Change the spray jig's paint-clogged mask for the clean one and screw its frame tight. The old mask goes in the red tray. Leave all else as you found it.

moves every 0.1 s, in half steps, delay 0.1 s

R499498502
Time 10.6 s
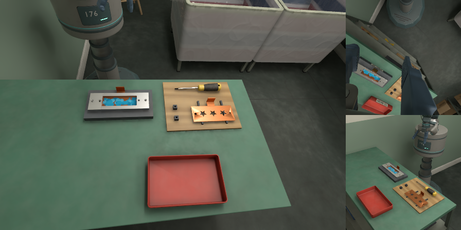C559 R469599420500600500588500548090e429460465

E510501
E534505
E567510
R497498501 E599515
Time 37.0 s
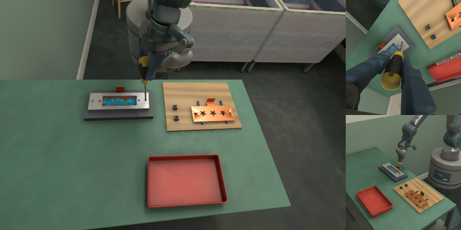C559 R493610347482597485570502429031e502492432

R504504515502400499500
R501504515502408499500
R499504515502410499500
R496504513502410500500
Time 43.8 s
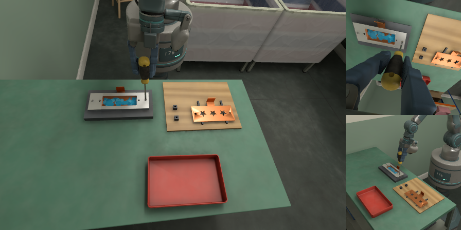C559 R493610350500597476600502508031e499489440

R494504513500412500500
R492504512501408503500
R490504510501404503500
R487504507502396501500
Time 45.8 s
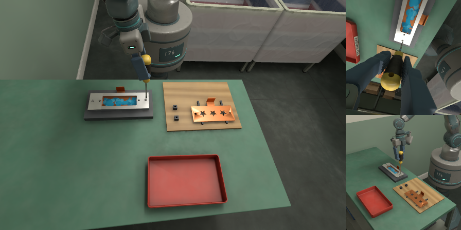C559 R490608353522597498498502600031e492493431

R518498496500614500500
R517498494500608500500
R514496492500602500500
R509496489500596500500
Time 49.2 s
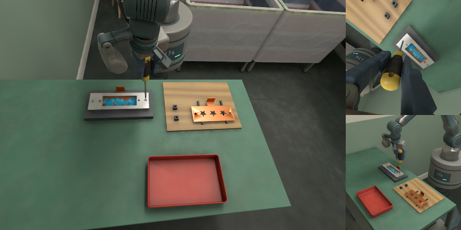C559 R487606346489597520416502445031e498499418

R501496503
hold
R501502503502500501500
R501506503
R500508500503500499500
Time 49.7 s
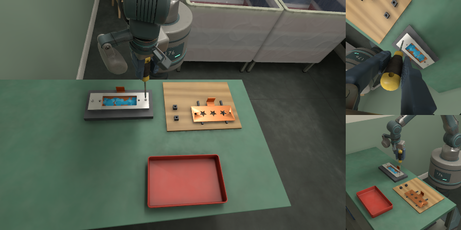C559 R487607346489597521416502445031e498500417

R501506503
R501508503
R501508503
R501506503
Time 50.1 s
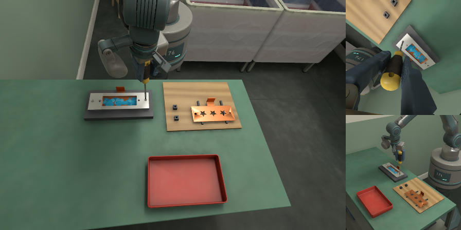C559 R487609346490597522416503445031e498501416

R501506503
R501496503
hold
hold
hold
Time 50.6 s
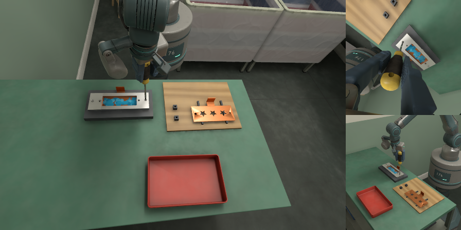C559 R487610346490597522416503445031e498501415

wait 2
R510500499500452500500
R518504495500402500500
R523504499500384500500
R518504501500384497500
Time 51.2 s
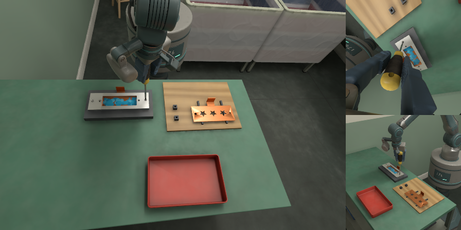C559 R488610345482597517441503420031e500500417

R514504507501384497500
R514504509502382498500
R512504512502382498500
R511504513503384497500
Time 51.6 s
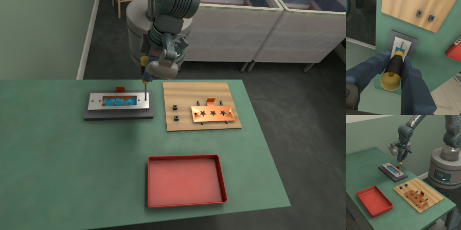C559 R492610346475597496524502403031e503494427

R506504514504390497500
R506504515501396498500
R503506516502402499500
R500506513502408499500
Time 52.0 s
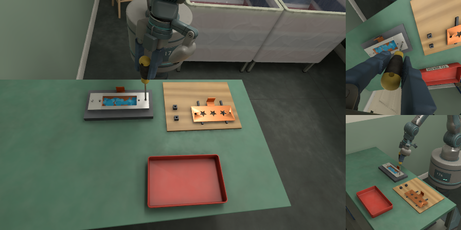C559 R494610348486597480588503452031e501490437

R498506513502412499500
R496504513502414500500
R496504514502414500500
R494504513502412500500
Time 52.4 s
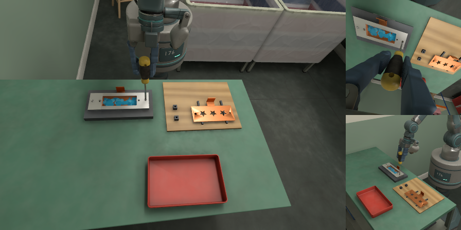C559 R493610350502597475598503518031e498489441

R491504512502408501500
R490504510500404500500
R488504508500396500500
R485504504500388500500
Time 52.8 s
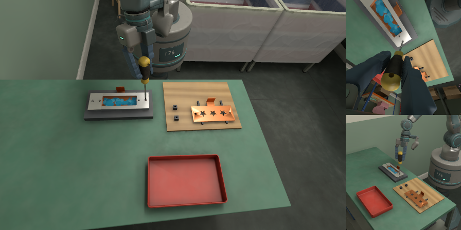C559 R491610352517597482564503576031e494490438

R487504500501384502500
R487504499499382502500
R488504499498382500500
R490502498498388500500
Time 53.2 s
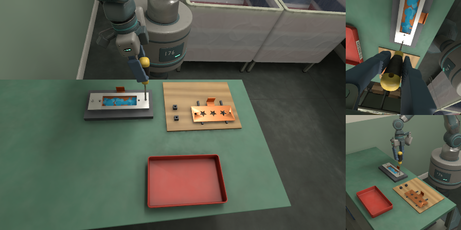C559 R488610352524597502484502599031e490494428

R496502500498428499500
R501502503497472501500
hold
hold
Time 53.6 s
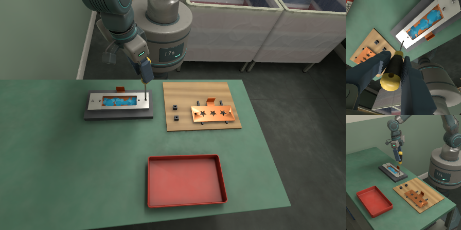C559 R487610351520597514435503576031e490497422

R500494503501502498500
R500488503501508498500
R508488509501548498500
R516492515500592500500
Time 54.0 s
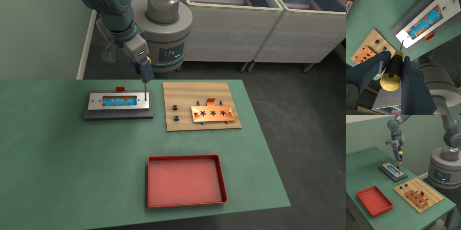C559 R487609351521597514437503577031e490497423

R519494514499614502500
R521496508499616502500
R520496499500616500500
R518496494500616500500
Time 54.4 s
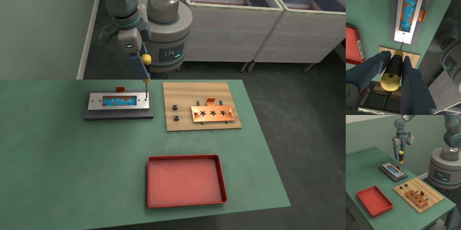C559 R491608353524597495509503600031e492492433

R514496491500608500500
R511498491500600500500
R508498491500594500500
R506496489499590502500
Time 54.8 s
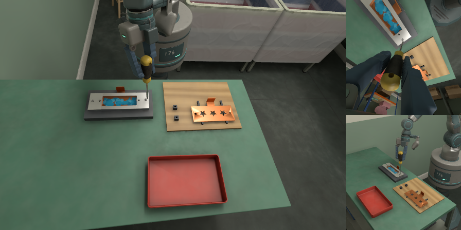C559 R494608351513597479579503561031e496489440

R506496489499588502500
R502498488500588500500
R498498488498586500500
R496496488498588500500
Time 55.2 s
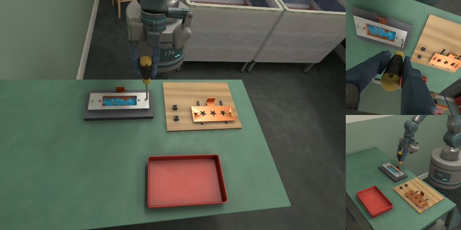C559 R495608348497597476600503499031e499489440

R494496491498594500500
R492496490500602500500
R488496491500608500500
R485498492498614501500
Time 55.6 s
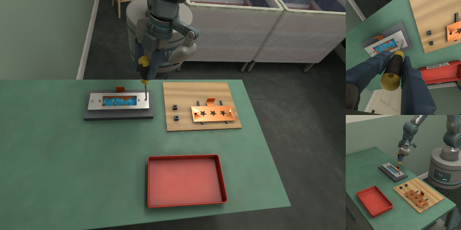C559 R493608345482597483576503435031e502491434

R482498497499616502500
R482496500499616502500
R482496506500618502500
R484498510500618502500
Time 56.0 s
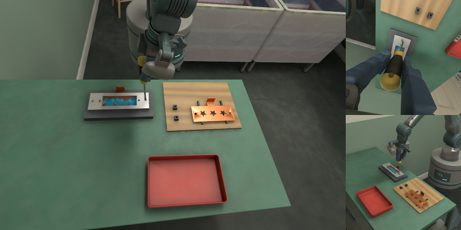C559 R490608344475597503500503400031e502496423

R489498513500616502500
R493498514500610500500
R499500511498572501500
R500502506
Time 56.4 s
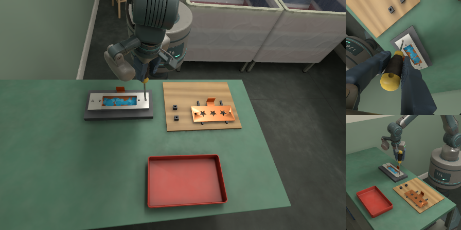C559 R487608346486597521423503436031e499500416

R503504502500504500500
R502506501500500500500
hold
R501500503
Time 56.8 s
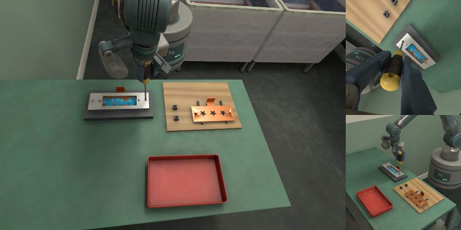C559 R487610346489597523416503446031e498501415

hold
hold
R508502498500452500500
R518504495500402500500
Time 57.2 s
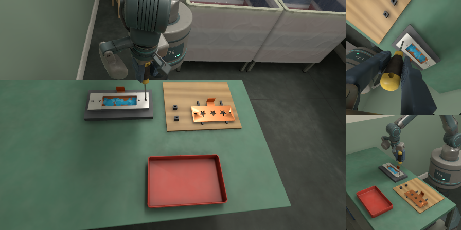C559 R487610346489597523416503445031e498501415

R521504497498382499500
R518504501500382497500
R514504507501382497500
R514504509502382498500
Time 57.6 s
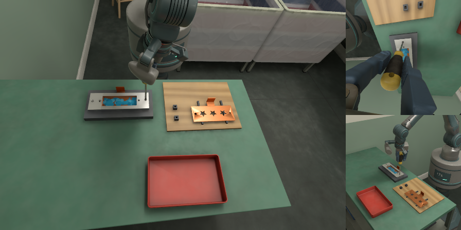C559 R491610345475597508480502402031e503497421

R512504512502382498500
R511504513502384499500
R506504514504390497500
R505504517501398498500
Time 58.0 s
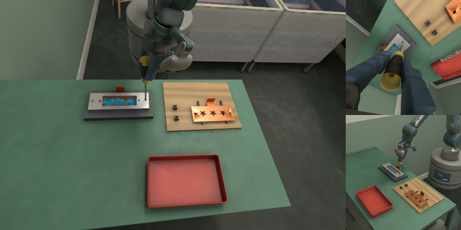C559 R493610347478596486562503422031e503492433

R501504517502406499500
R500504516502410499500
R498504513503414501500
R496504513502416502500
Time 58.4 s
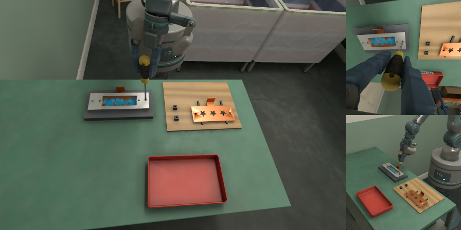C559 R494610349493597475598502483031e500489440

R494504512502416500500
R492504513500416500500
R492504512499412502500
R491504509501408503500
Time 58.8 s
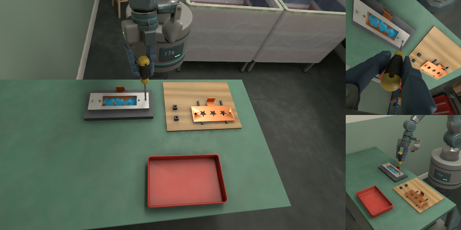C559 R492610351509597476590502544031e496489441

R488504506502400501500
R486504505501390501500
R485504503498384501500
R485504499496382501500
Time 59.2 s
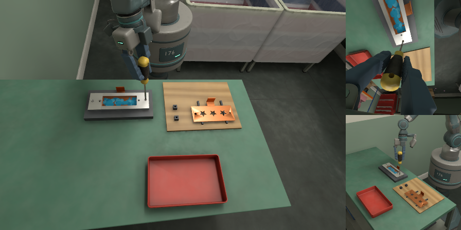C559 R490610352524597489536502593030e492491434

R488502498498382502500
R490502497498382502500
R494502500498408501500
R498500503497456501500
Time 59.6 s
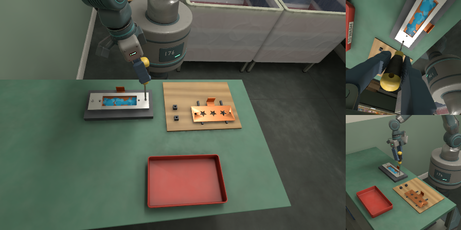C559 R487610351524597511451502587030e489497423

hold
R500500506500498500500
hold
hold
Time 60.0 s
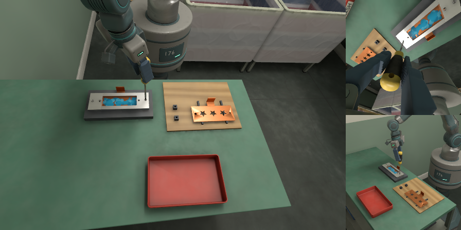C559 R487610351521597514435504576030e490498422

R500494503500500500500
R502488504500508500500
R509488511500548500500
R516492518499592502500
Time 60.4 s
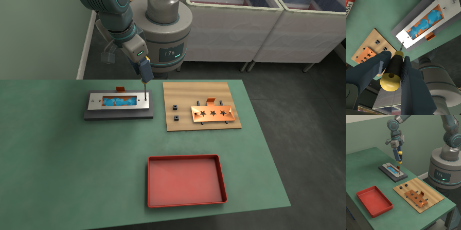C559 R487609351522597513437503578030e490497422

R519494514499612502500
R519494505500616500500
R519498496500616500500
R518498494500614500500
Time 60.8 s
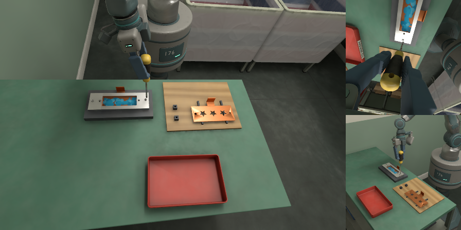C559 R490608353524597494509503600030e492492433

R515496495500606500500
R512496493500598500500
R509496489498594501500
R506496489499590502500
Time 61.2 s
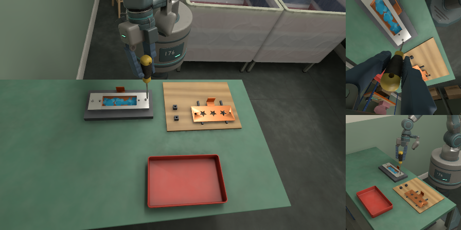C559 R494608351513597479578503562030e496489440

R503496490500586500500
R502498488500586500500
R500498488500588500500
R498496490498588500500
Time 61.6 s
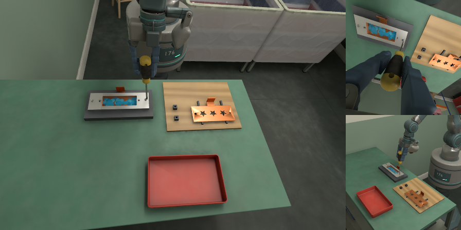C559 R494608348497597475600504501030e499489440

R493496491498594500500
R491498490498600501500
R490496490498606501500
R485496491500614503500
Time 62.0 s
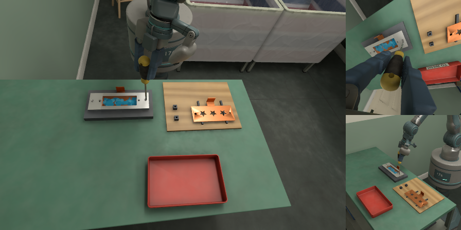C559 R493608346482597483577503436030e502491434

R483498496500618500500
R482498500500616500500
R482496506500616502500
R484496510500616502500
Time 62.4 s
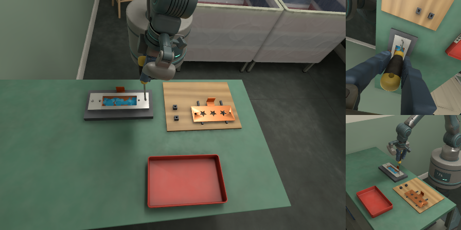C559 R490608344476597503502504400030e502496423

R490498512498616502500
R495498513499614503500
R498500511500578500500
R499502507500530500500
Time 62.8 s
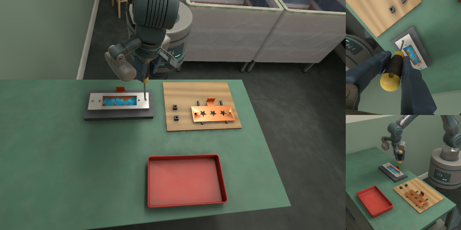C559 R487608346486597521424503435030e499501416

R502504504
R503506502
R501504503500500500500
hold
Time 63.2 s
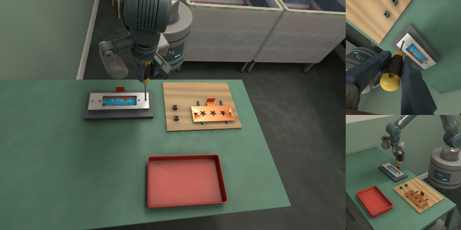C559 R487610346489597523416503445030e498501415

hold
hold
R508502498500452500500
R518504495500402500500
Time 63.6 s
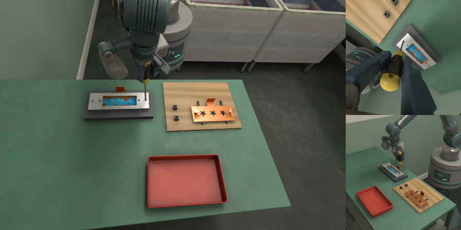C559 R487610346489597523416504446030e498501415

R521504497500382500500
R518504501500382497500
R513504505500382496500
R512504508501382496500
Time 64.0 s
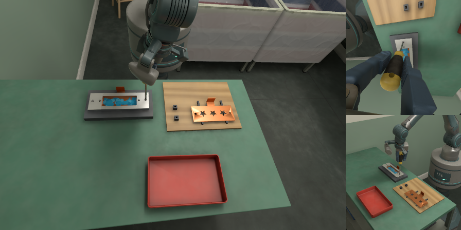C559 R491610345475596509480503402030e503498420

R512504510502382498500
R511504513502382499500
R508504515501390498500
R503504515501398498500
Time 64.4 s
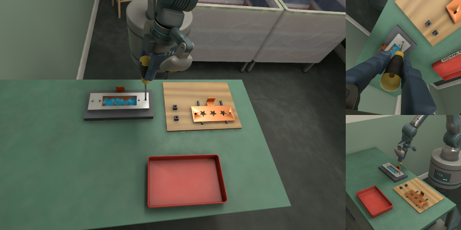C559 R493610347477597487562504422030e503492432

R501504514502404499500
R499504514502410499500
R498504513502414499500
R496504513502416502500
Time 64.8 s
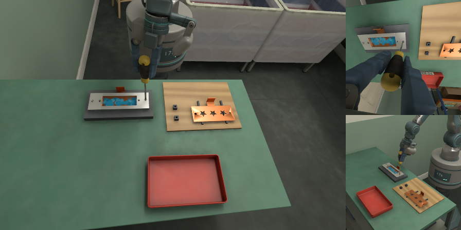C559 R493610349493597475598503483030e500489440

R494504512500416502500
R494504511500416500500
R491504510500412500500
R489504508502408501500
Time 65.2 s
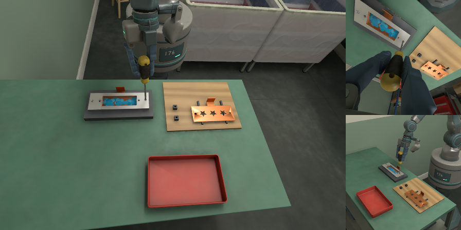C559 R492610351508597475590504544030e497489441

R487504508502400501500
R486504505499390501500
R485504503498384501500
R485504499498382501500
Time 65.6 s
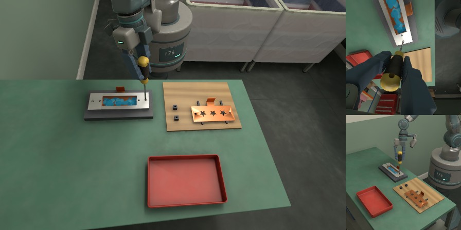C559 R490610352523597488536503593030e492491435

R488502498498382502500
R490502499498382502500
R494502500498408501500
R498502503499454502500
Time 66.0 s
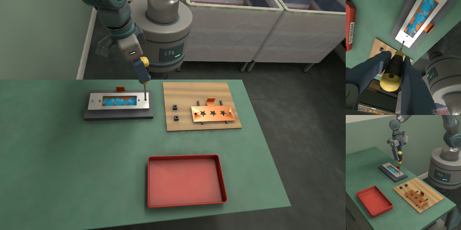C559 R487610351524597509452504588030e489497424

hold
R500502506500498500500
hold
hold
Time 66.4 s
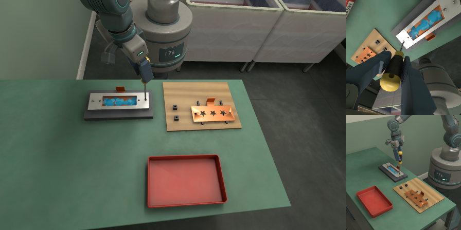C559 R487610351522597513435504576030e490498422

R502494504500500500500
R503488505500508500500
R509488511499548502500
R515492517499592502500
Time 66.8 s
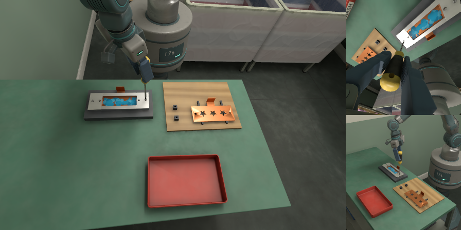C559 R487609351522597513437504578030e490497423

R518494513497612501500
R519496505500616500500
R520498499500616500500
R518498494500614500500
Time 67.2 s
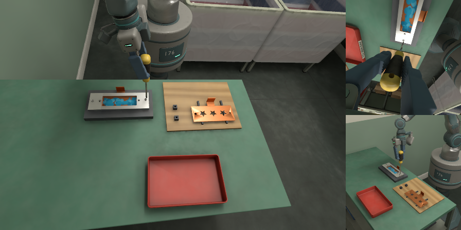C559 R490608353524597493510504599030e492492434

R515496493500606500500
R511496491500598500500
R508496491500592500500
R505496491500588500500
